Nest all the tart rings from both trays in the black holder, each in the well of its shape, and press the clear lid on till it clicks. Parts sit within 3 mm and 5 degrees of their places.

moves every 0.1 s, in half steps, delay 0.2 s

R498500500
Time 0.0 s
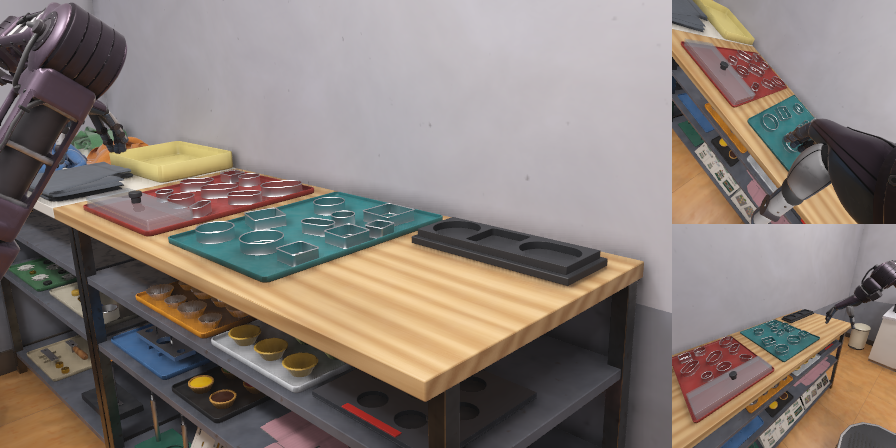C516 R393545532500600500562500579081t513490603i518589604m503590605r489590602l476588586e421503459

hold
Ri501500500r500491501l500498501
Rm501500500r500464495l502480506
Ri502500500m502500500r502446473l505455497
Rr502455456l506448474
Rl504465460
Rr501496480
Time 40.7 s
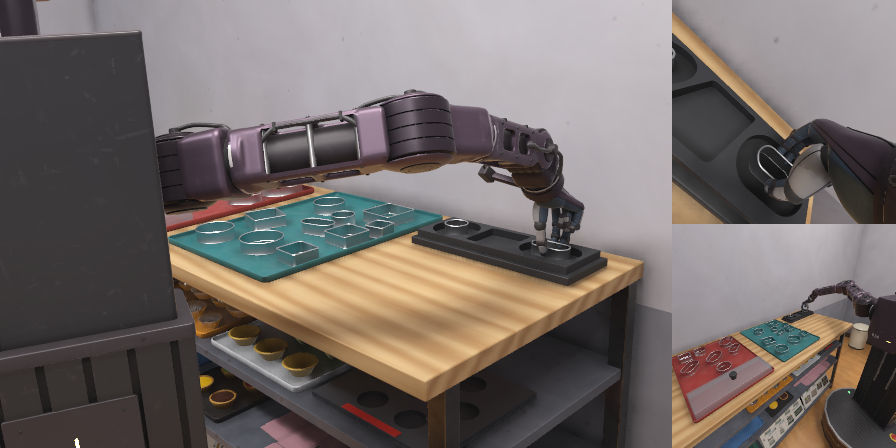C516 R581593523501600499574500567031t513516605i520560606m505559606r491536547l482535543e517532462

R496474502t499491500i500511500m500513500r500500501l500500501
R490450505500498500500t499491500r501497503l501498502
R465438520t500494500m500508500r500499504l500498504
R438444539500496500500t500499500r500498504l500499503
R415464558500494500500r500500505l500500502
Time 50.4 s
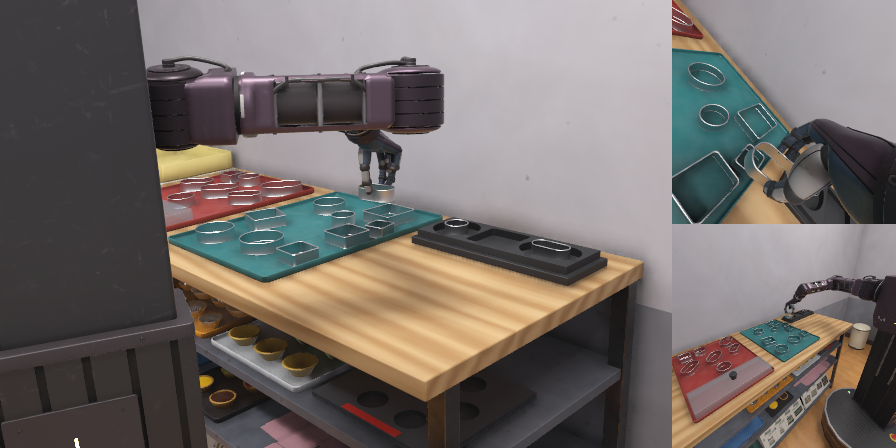C516 R517575565500600500564500576036t513516605i520564605m505564605r491535547l482535543e519525478

R596504435500508498500
R596506435500508498500
R596504435500508498500
R596504435500508500500t500512497r500501499e494506462
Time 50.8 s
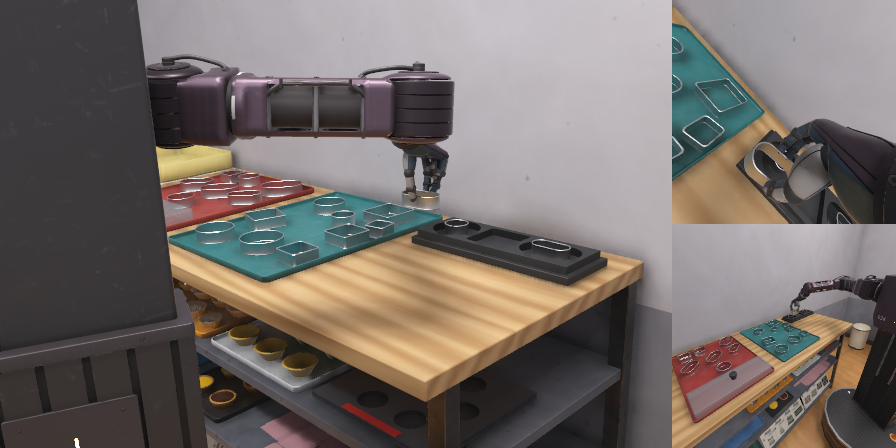C516 R537576552500600500568500573036t513516605i520564605m505564605r491535547l482535543e519525465

R596504435500508500500
R595504437500508500500
R596502435498508498500
R593502437498508498500
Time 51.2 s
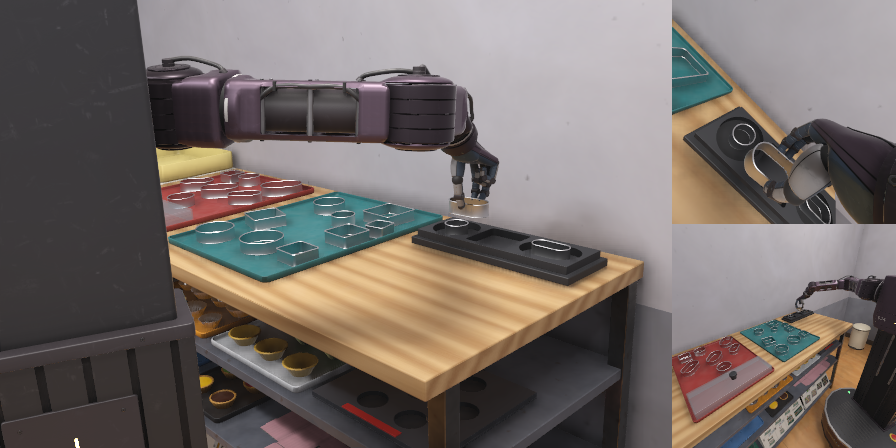C516 R556577539500600500572500569036t513516604i520564605m505564605r491536547l482535543e517526458

R591504439500508498500
R581504446
R562504457500504498500
R535504476
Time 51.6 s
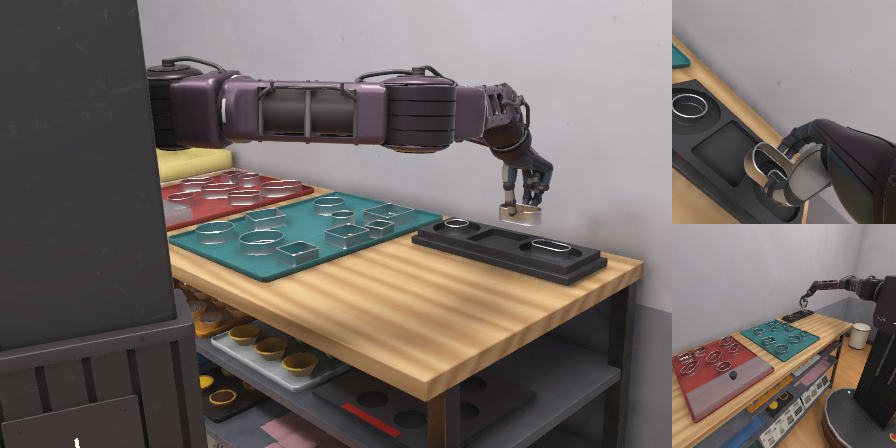C516 R574578527500600500575500566036t513516604i520564605m505564605r491536547l482535543e517526458

R513504491
hold
hold
hold
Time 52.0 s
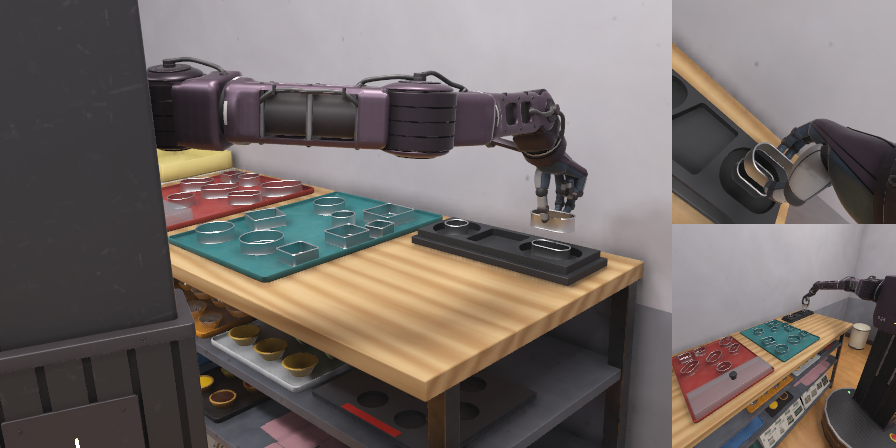C516 R581579522501600500576500565036t513516604i520564605m505564605r491536547l482535543e517527459

hold
hold
R496498502
R494498504
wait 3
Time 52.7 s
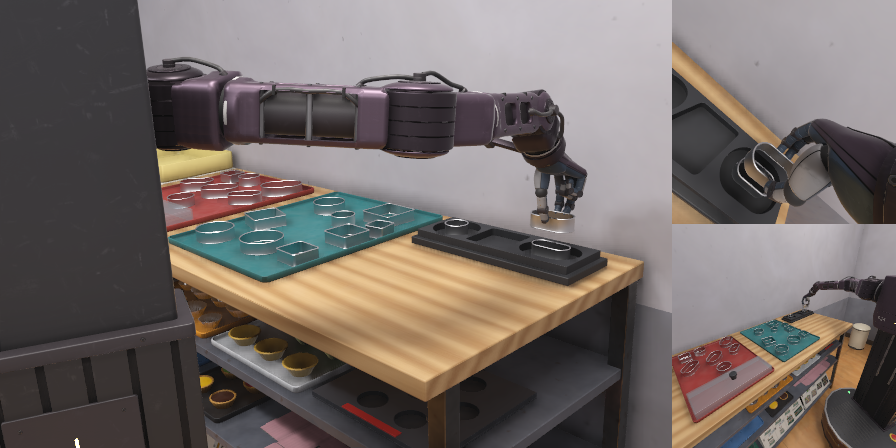C516 R581579523501600500576499565036t513516604i520564605m505564605r491536547l482535543e517527458

R494512504496502496500
R492526508492504492500
R494532508
R496526504e503514512
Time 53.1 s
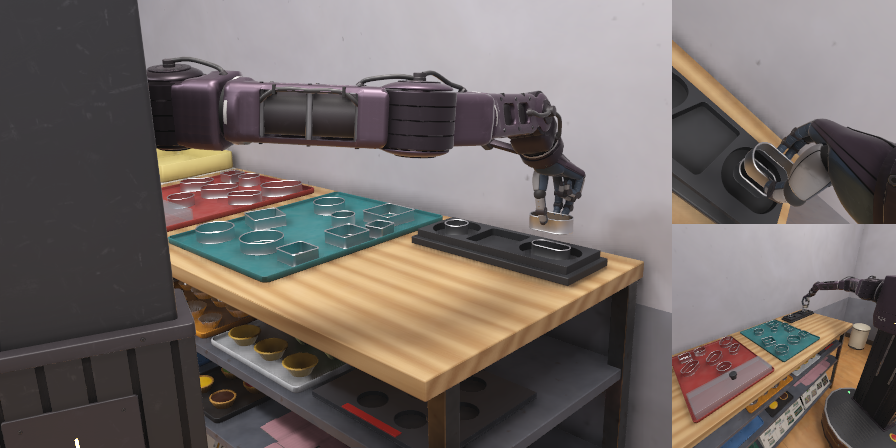C516 R580582523504600497577499564036t513516604i520564605m505564605r491536547l482535543e517527459

R498518500498500500500e498516504
R496512500
R498506500
R498504500
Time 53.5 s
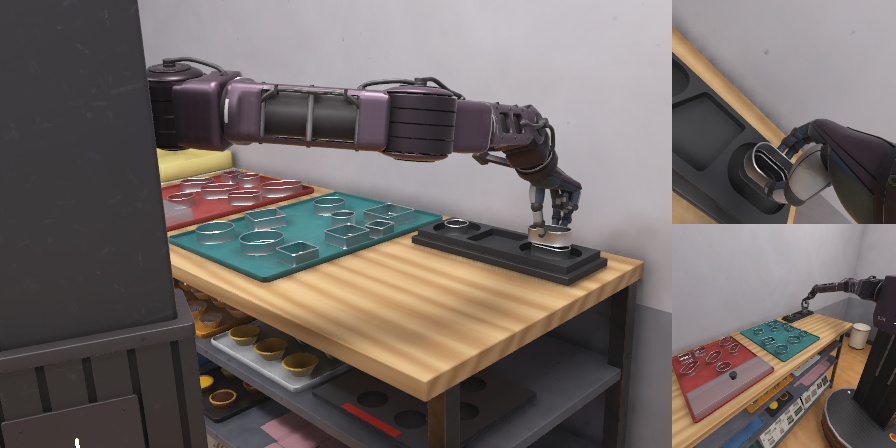C516 R580586523504600496577499564036t513516604i520564605m505564605r491536547l482535543e517529460

R498506498
R498508500
R498506500
R496504502
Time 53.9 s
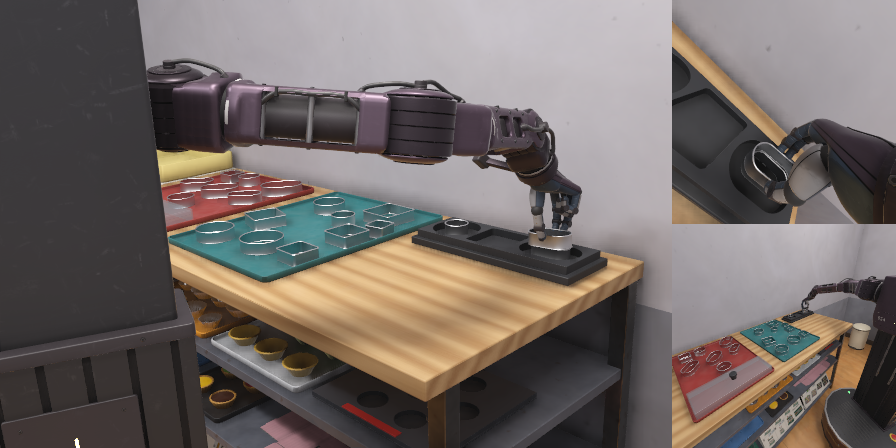C516 R581587523504600495577500564036t513516604i520564605m505564605r491536547l482535543e517530460

hold
hold
hold
R498508500506500502500
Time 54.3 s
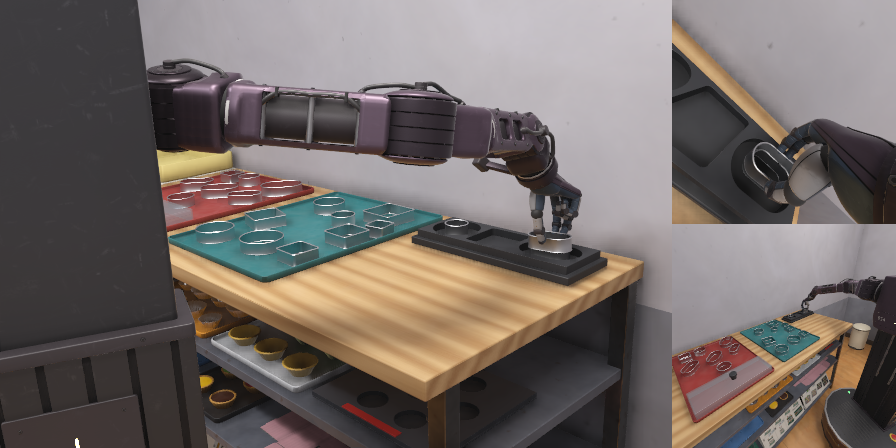C516 R580588523504600495577499564036t513516604i520564605m505564605r491536547l482535543e517530460

R500516500510500505500
R500520498
R498516500
R496510502
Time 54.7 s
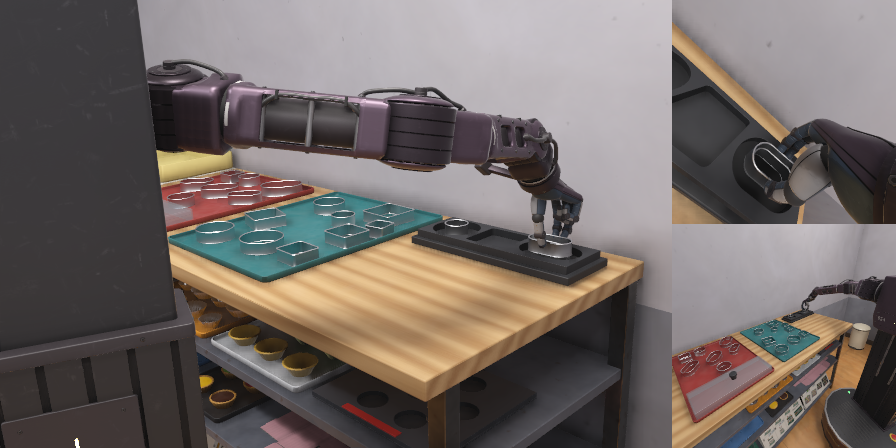C516 R581590523502600500577498564036t513516604i520564605m505564605r491536547l482535543e517532460

hold
hold
Rt501511498i499494499
hold
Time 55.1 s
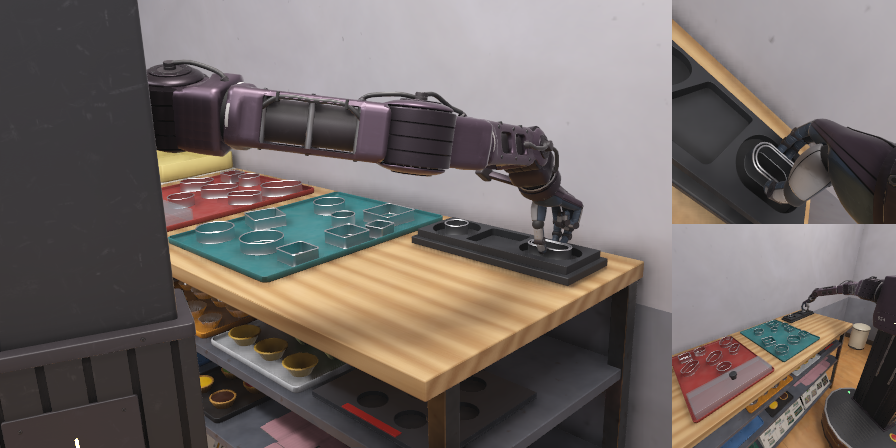C516 R581592523502600500577498564036t513516604i520564605m505564605r491536547l482535543e517533460

Rt501506500i499497500m500497500
R496500500t499500500i501500500m500500501
Rt500498500i500502500m500502500
R498498500t500496500i500504500m500504500
R498484500t500490500i500510500m500510499r500500501l500500501
